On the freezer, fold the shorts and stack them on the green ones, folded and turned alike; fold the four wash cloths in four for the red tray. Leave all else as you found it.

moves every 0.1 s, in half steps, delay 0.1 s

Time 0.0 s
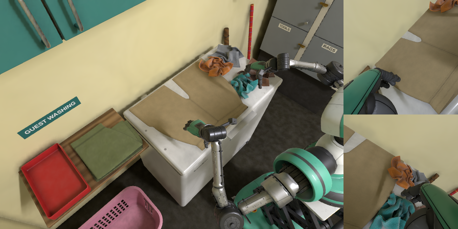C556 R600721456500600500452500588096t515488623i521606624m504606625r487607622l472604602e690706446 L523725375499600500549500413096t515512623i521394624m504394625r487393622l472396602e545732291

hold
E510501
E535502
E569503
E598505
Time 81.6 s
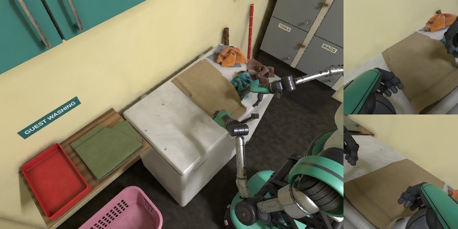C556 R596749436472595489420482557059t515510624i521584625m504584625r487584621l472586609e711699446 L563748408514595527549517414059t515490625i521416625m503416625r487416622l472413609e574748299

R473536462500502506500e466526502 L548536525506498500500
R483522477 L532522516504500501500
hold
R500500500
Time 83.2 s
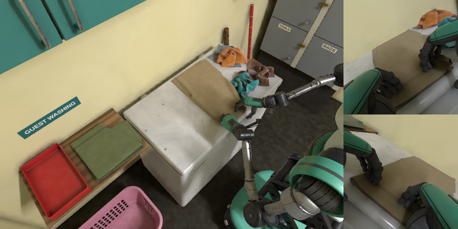C556 R591763430469594491421479557059t515510624i521584625m504584625r488584621l472586609e706707445 L570763412513594530549521415058t515490625i521417625m505417625r487416622l472414609e580751297

hold
hold
R503504497t500503500i500497500m500497501r500497500l500498500 L501502499t500498500i500502500m500502500r500503500l500502500
R504502496t500505500m500499500r500494500l500494500 L503502497t500493499i500504500r500507500l500506500
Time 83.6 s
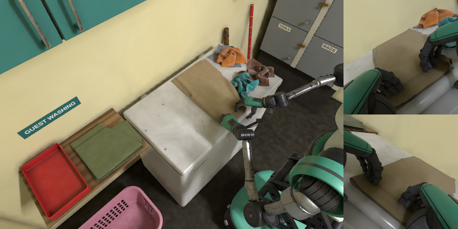C556 R591763430468594491421479557058t515510624i521583625m504584625r488584621l472585609e706707445 L571763412513595530550520416057t515489625i521418625m504417625r487416621l472415609e581751297

R503502494t501516499i499492500m500496500 L504502496t500498500i500502500r500502500l500503500
R503504494t500503500i500496500m500495500r500496500l500498500 L504502496t500496500i500505500m500505500r500505500l500505500
R504502496t500502500i500496500m500495500r500495500l500498500 L504502496t500497500r500505500
R505502494t499500500i500496500m500495500r500495500l500496500 Lt500496500i500505500m500505500l500505500
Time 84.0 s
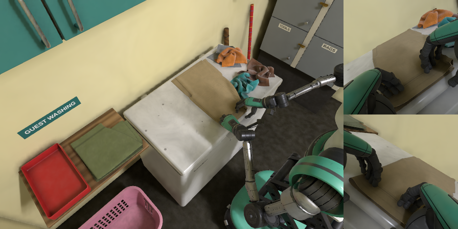C556 R592763429468594491421479557046t515518624i521577625m504581625r488580621l472580609e707707445 L571763411513595530550520416048t515484624i521423625m504420625r487419622l472421609e581752296

Rt500502500i500496500m500495500r500495500 L504502498t500496500i500504500m500505500r500505500
R504502496t500503500i500495500m500495500r500495500l500496500 L504502496t500496500i500504500m500505500r500505500l500505500
R504502496t500503500i500496500m500495500r500495500l500496500 L504500496t500496500i500504500m500505500r500505500
R504502496t500503500i500495500m500495500r500495500l500495500 L503500497t500496500i500504500m500505500r500505500l500505500
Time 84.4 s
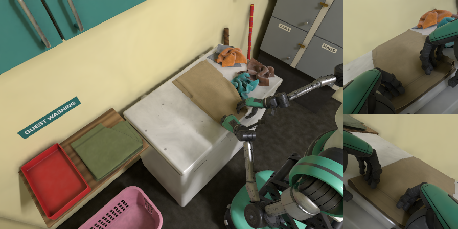C556 R592763429468594491421479557038t515521624i521572625m504576625r488576622l472575609e707707445 L572763411513595530550520416038t515480624i521428625m504425625r487424622l472426609e581752295

Rt500504500m500495500r500495500l500496500 L503502497t500496500i500504500m500505500r500505500
R503502497i500495500m500495500r500495500l500495500 L503500497t500496500i500504500m500505500r500505500l500505500
R504502496t500504500m500495500r500495500 L503500497t500496500i500504500m500505500r500505500
Rt500504500m500495500r500495500 L503500497t500496500m500506500r500505500
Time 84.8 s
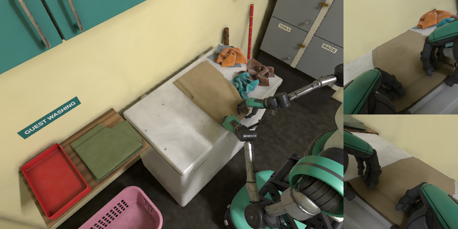C556 R592762428468594491421479557029t515525624i521566625m504572625r488572622l472569609e707707444 L573762410513595530550520416029t515475624i521433625m504429626r487428622l472432609e581752295

R504502498m500495500r500495500 Lt500497499i500501500m500502499r500507500l500502500
Rm500495500r500495500 Lt501487496i500506498m500504498r500508500l500504500
Rt501511497i500493498m500496498r500492500l501495500 Lt502475491i499513496m500507497r500507500
Rt502524492i499486496m500493497 Lt503470487i499517494m500509497
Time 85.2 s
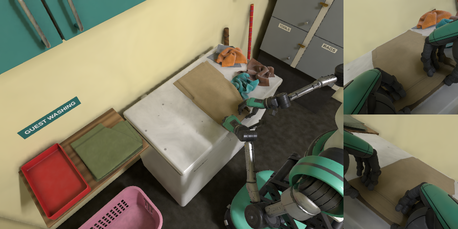C556 R593762428468594491421479557024t515528624i521565625m505569626r488568622l472568609e707707444 L573762410513595530550520416016t516466622i521437624m505433624r487433622l472435609e582752295

Rt504532486i499482493m500491496r500494499 Lt502479491i499512496r500505499
Rt503524489i499487495r500493497l500498500 L500502497t502484493i500512496m500505499r500505499l500502500
R503504500t502519491i500487495m500495499l500498500 Lr500505499l500503500
Rt502519491i500486495m500496500l500498500 Lt503484493i500515495m500506499r500505500l500503500
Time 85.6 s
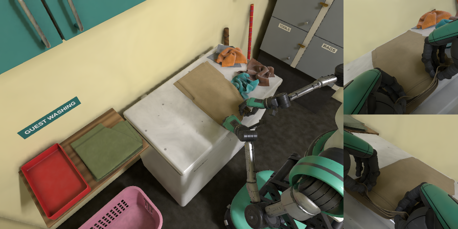C556 R593762428468594491421479557001t516543620i520558623m505561622r488562621l473563609e707707444 L573762410513595530550520416000t516453619i521441624m504440623r488437622l472438609e582752295

Ri500485495m500496500r500498500l500497500 Lt502483492i499516495m500506499r500506500l501503500
Rt502520490i499483494m500495499l500497500 Lm500507498r500506498l501503500
Rm500494498r500498500l500497500 Lt502482491i498517494m500508498r500507497l500503500
Rt502521489i498483493m500494498l500497500 Lt502481490i499518493l500503500
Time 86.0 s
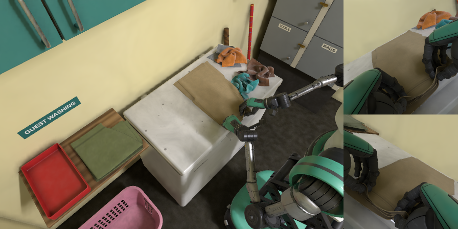C556 R593762428468594491421479557000t517544620i522558624m505560623r488561621l473559609e708707444 L573762410513595530550520416000t516453620i521442625m504441624r487441621l473441609e581752295

Rt502522489i498482493m500494498 Lt503480490m500508497l500503500
Rm500494498r500498500 Li499519493
Rl500499500 Lm501508497l500502500
Rt503523488i500481493m500493498l500499500 Lt502479489i497519492m501508497l500502500
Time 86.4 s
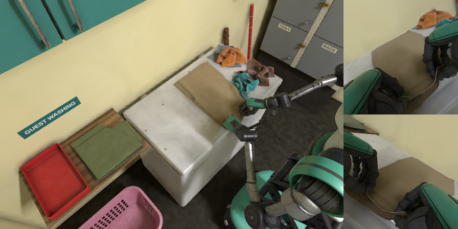C556 R593762427468594491421479557000t516544621i520558625m504559624r488560621l472557610e707707444 L573762410513595530550520416000t517453620i521443626m504443624r487444620l473444609e581752295

Rr500497499 Li499520492m501509497
Rt503524488i499480492l500498500
Rm500493498 Lt502479488i499520491l500501500
Rt503524487m500492497 Lt501478488i493518492m500509496l500502500
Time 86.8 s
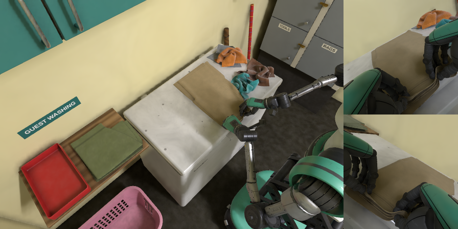C556 R593762427468594491421479557000t516544621i524557626m504559624r488558620l472555610e707707444 L573762410513595530550520416000t517452620i526445625m505444625r488445620l472446609e581752295

Rt503525487i496480492l500499500
Rl500499500 Li498519491
Rm501491497 Lt506479489i500520491
Ri491485493l500498500
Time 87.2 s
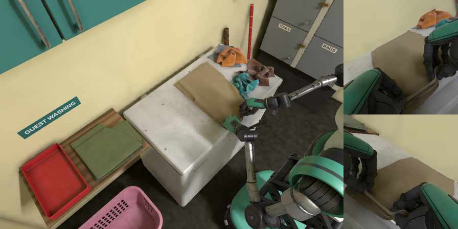C556 R593762427468594491421479557000t516546621i529552625m504559624r488557620l472554610e707707444 L573762410513595530550520416000t513451620i519443626m503443625r488445620l472448609e582752295

Rt503524487 L500504500500500500500
hold
R501506501m500490496 Lt503478488m501510496
R497498506 L494496503499500499500
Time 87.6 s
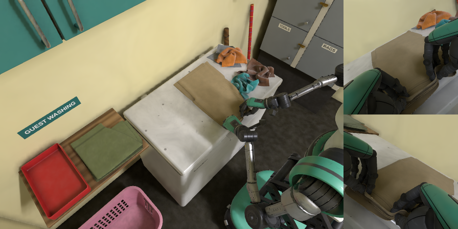C556 R593762427468594491421479557000t516546621i528553625m504559625r488557620l472553610e708707444 L573762410513594530550520416000t516451620i525444626m504443625r488445620l472448609e582752295

R492488512498500496500 L489486509497500497500
R488482516497500494500i492484493 L485478513497502497500i494520491l500501500
R488476516 L484474515497502497500
R489474515497500497500t503524487l500499500e488480508 L485474513496502499500
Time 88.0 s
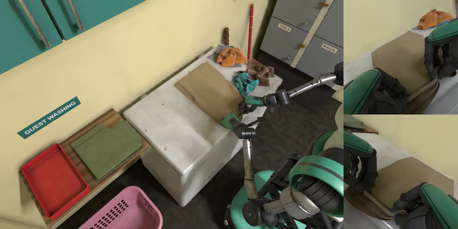C556 R591758430471595489420482557000t516546621i529552625m504557625r488557620l472553610e706705446 L571758412515595528549518415000t515450620i523443626m504444625r488446620l472449609e579751299

R489476515497500497500t503525487 L486476512i496521491m501510495
R488476516498498496500m501491496 L486476512497500500500
R488474516498498496500i491484493 L484474512497500497500
R488474516498500496500t503525486m501490496l500499500 L484474512497502497500
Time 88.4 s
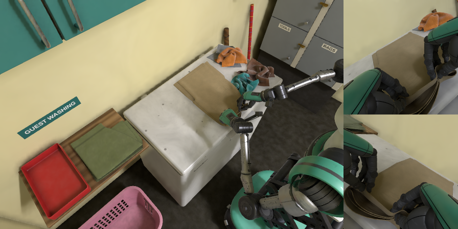C556 R588753433473595487419485557000t515547621i527553626m504558625r488557620l472552610e703701447 L568753415516595526549515414000t516451621i525444626m505444626r488446620l472449609e576749305

R491476516498500496500i492482492 L486476512t503478487
R495484512i496478490 L490484508497500500500
R499494507499500499500
Rm500489495
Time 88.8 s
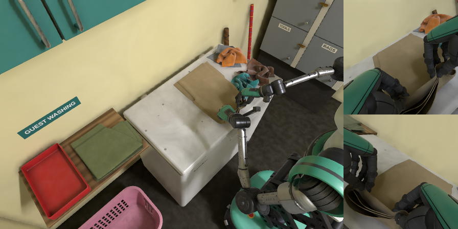C556 R586750435475596486419487557000t515548621i524555626m504558626r488557620l472551610e701699448 L566750417517596524548513413000t516451620i525444626m505444626r488446620l472449609e574748309

L497498497
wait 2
R500498503 L496498499500500500500
R491486513500500497500 L486484509499500499500
R481470524498500496500 L477470519496502499500
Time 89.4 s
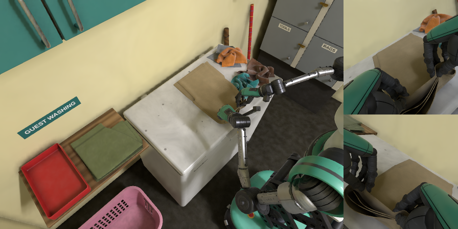C556 R586749435475596485419488557000t514548621i524555626m503558626r488557620l472551610e700699448 L566749417517596523548513413000t516451620i525444626m505444626r488446620l472449609e573747311

R477462531498498496500 L471464525496502499500
R477462531497498494500 L470462527494502497500
R476462529497498494500 L470462527494500497500
R477462531498500496500e475476504 L471462525496500499500
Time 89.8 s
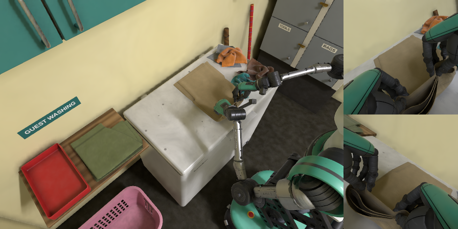C556 R581742441479596483418492556000t514548621i524555626m503558626r488557620l472551610e695695449 L561741423519596520547508412000t516451620i525444626m505444626r488446620l472449609e568742321

R477462531498500496500 L470462524496502499500
R477462531497498494500 L469462526496502499500
R477462531498498493500 L469462526494500497500
R476462532500498494500 L469462526494500497500
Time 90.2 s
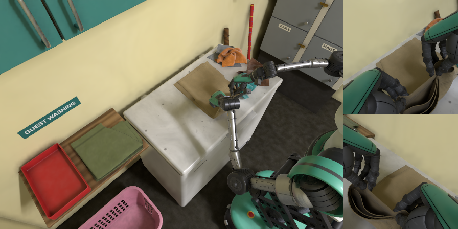C556 R575734446482596480417496555000t514548621i524555627m503558626r488557620l472551610e689691449 L555734428521596516546504411000t516451620i526444626m505444626r488446620l472449609e565735330

R476462532498500496500 L470462524496500499500
R479464529497500494500 L471464523496500499500
R490476520 L481476515497500500500
hold
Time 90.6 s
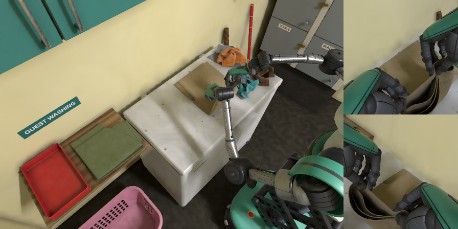C556 R570726452486597478416500554000t514548621i524555627m503558626r488557620l472551610e683688449 L550726434524596512546500411000t516451620i526444626m505444626r488446620l472449609e563727337

hold
hold
B501500500
L496500496 B507500500
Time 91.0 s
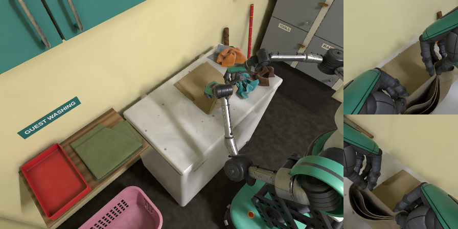C556 R570726452486597478416500554000t514548621i524555627m503558626r488557620l472551610e682688449 L550726434523596512545500411000t516451620i526444626m505444626r488446620l472449609e562727337

B516500500
B523500500
B526500500
B524500500
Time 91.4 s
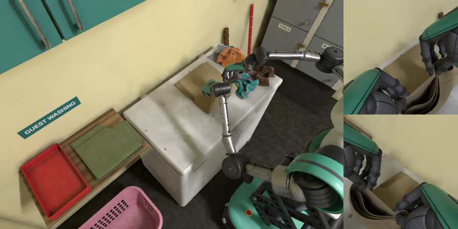C556 R565726457486597479416500554000t514548621i524555627m503558626r488557620l472551610e677688455 L545726439523596513546501411000t516451620i526444626m505444626r488446620l472449609e557727344

B518500500
B509500500
hold
B500500500
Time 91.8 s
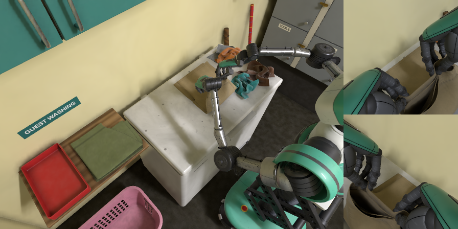C556 R560726463486597478416500554000t514548621i524555627m503558626r488557620l472551610e673688459 L540726445523596512546500411000t516451620i526444626m505444626r488446620l472449609e553727347

B501500500
B503500500
B505500500
B506500500
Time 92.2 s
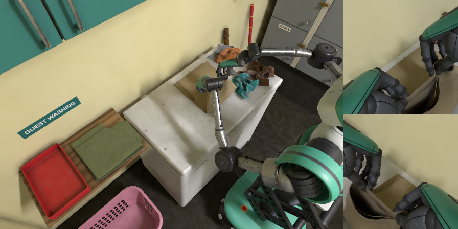C556 R561726463486597478416500554000t514548621i524555627m503558626r488557620l472551610e673688460 L540726445523596512546501411000t516451620i526444626m505444626r488446620l472449609e553727348

B506500500
B506500499
B507500499
B508500500
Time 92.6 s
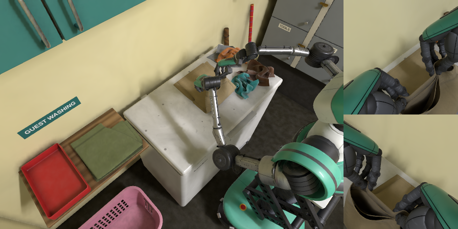C556 R559726465486597478416500555000t514548621i524555627m503558626r488557620l472551610e671688462 L539726447523596512545501411000t516451620i526444626m505444626r488446620l472449609e551727350

B508500501
R502502504 B509500500
B510500500
B510500500
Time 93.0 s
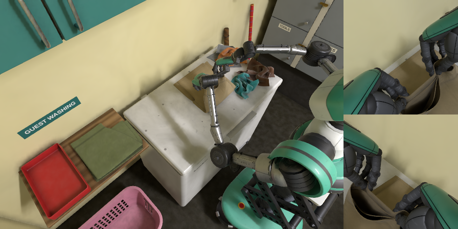C556 R556726468486597478416500555000t514548621i524555627m503558626r488557620l472551610e668688465 L536726449523596512545500411000t516451620i526444626m505444626r488446620l472449609e548727353

B510500500
B511500500
B511500500
B511500500
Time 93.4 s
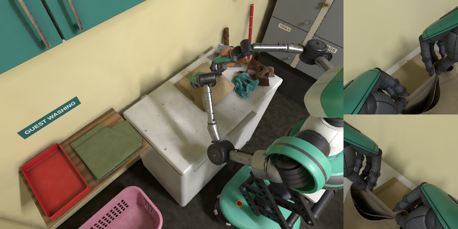C556 R553726471486597478416500555000t514548621i524555627m503558626r488557620l472551610e665688468 L533726453523596512545501411000t516451620i526444626m505444626r488446620l472449609e545727357

B511500499
B511500500
B510500500
B510500500
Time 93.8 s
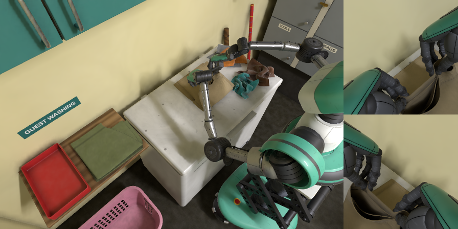C556 R550726474486597478416500555000t514548621i524555627m503558626r488557620l472551610e663688471 L530726456523596512545500411000t516451620i526444626m505444626r488446620l472449609e543727359

B510500500
B510500500
B509500500
B509500500
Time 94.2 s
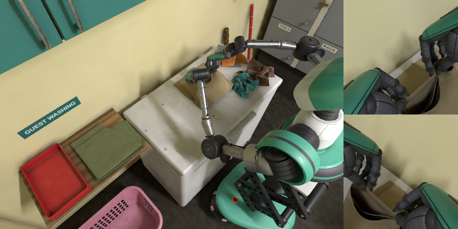C556 R547726478486597478416500555000t514548621i524555627m503558626r488557620l472551610e659688474 L527726460523596512545500411000t516451620i526444626m505444626r488446620l472449609e539727363

B508500500
B507500500
B507500500
B506500500
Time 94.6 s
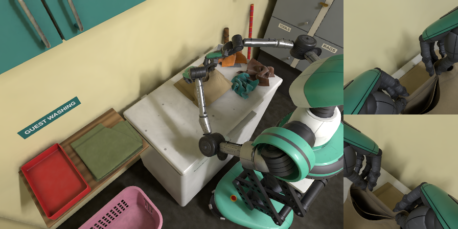C556 R545726480486597478416500555000t514548621i524555627m503558626r488557620l472551610e657688477 L525726462523596512545500411000t516451620i526444626m505444626r488446620l472449609e537727366

B505500500
B504500500
B503500500
B502500500
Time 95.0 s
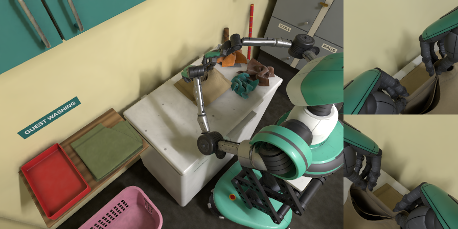C556 R543726482486597478416500555000t514548621i524555627m503558626r488557620l472551610e656688478 L523726464523596512545500411000t516451620i526444626m505444626r488446620l472449609e536727367

hold
hold
hold
R501498499500500500500 L501498499500500500500
hold
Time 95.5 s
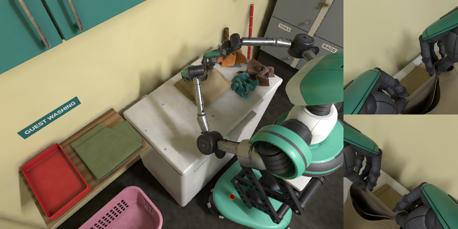C556 R543726482486597478416500555000t514548621i523555626m503558626r488557620l472551610e655688478 L523726464523596512545500411000t516451620i525444626m505444626r488446620l472449609e536727367

L499500499
hold
L499500499
R501500501
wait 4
R500500500 L500500500
hold
hold
hold
R501498499
hold
R500500503 L499500501
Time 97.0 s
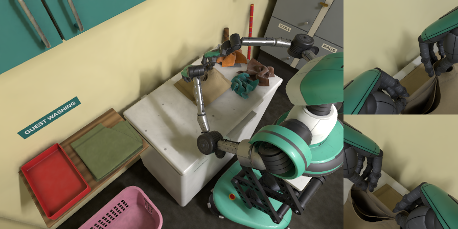C556 R543726482486597478416500555000t514548621i523555626m503558626r488557620l472551610e655688478 L523726464523596512545500411000t516451620i525444626m505444626r488446620l472449609e536727367

R491506513 L489506512e490490499
R480514525 L478512524e483480501
R473520530501500501500 L472518528501500501500e487480505
R472520531 L470520530
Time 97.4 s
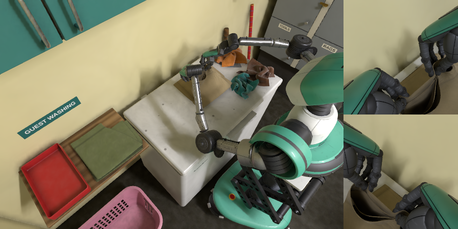C556 R539728486486597478416500555000t514548621i523555626m503558626r488557620l472551610e652690478 L520728468523597512545501411000t516451620i525444626m505444626r488446620l472449609e533724368

R475520531502500504500 L474520528503498503500
R477520531 L474520528e496488507
R479522529503502503500 L474522528504498501500e490482505
R476522527503502503500 L473524527e495484506
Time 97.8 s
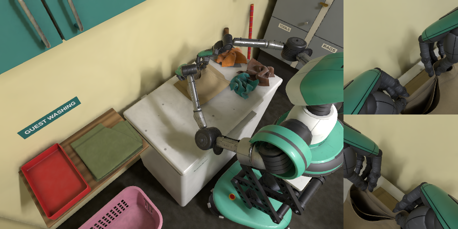C556 R534733492484596479416498555000t514548621i523555626m503558626r488557620l472551610e646692476 L514733475522597514546502411000t516451620i525444626m505444626r488446620l472449609e533721370

R476524527503502503500 L473524524503498503500
R477526528503500503500 L474526525504498504500
R479526527503500506500 L476524527
R479526527503502506500 L477526525506498503500
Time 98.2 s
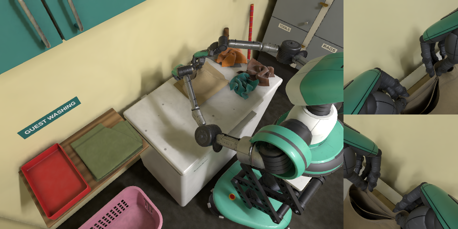C556 R529739498481596481417495555000t514548621i523555626m503558626r488557620l472551610e641695474 L509739480521596516547505412000t516451620i525444626m505444626r488446620l472449609e534719373

R480528528504504504500 L477528525506498503500
R480528525504504504500 L477530522504496504500
R480530525503504506500 L477530522504496504500
R480530525505504507500 L477532522507496504500
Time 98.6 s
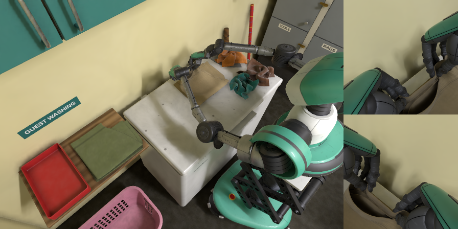C556 R524745504478596483418491557000t514548621i523555626m503558626r488557620l472551610e635698471 L504745486518596520548509413000t516451621i525444626m505444626r488446620l472449609e536717377

R481532524505504507500 L478532524507496504500
R480532522505504507500 L480534522507494504500
R481536524505506507500 L480534522507494504500
R481534521505506507500 L480534519507496504500
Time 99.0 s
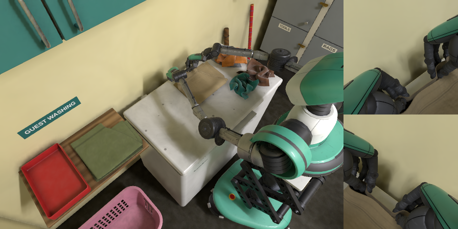C556 R519753509473595487421486559000t514548621i523555626m503558626r488557620l472551610e629702467 L499752491516596525551514415000t516451621i525444626m505444626r488446620l472449609e538715381

R489520512 L489520512506498503500
L496506504503498503500
hold
R501498501
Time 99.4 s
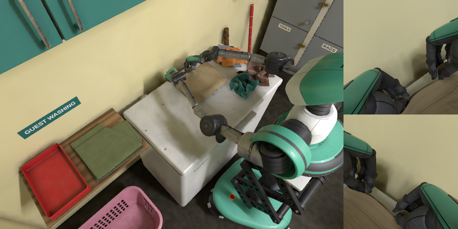C556 R518755510471595488422484560000t514548621i523555626m503558626r488557620l472551610e627703465 L498755493514595528551517416000t516451621i525444626m505444626r488446620l472449609e540714382

R500498500501500501500
R500500500
hold
hold
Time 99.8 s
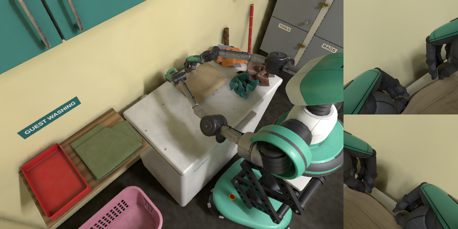C556 R518755511471595489422483560000t514548621i523555626m503558626r488557620l472551610e627703466 L498755493514595528551517416000t516451621i525444626m505444626r488446620l472449609e540714382

R500498500
hold
L500500497
hold
hold
L499498499
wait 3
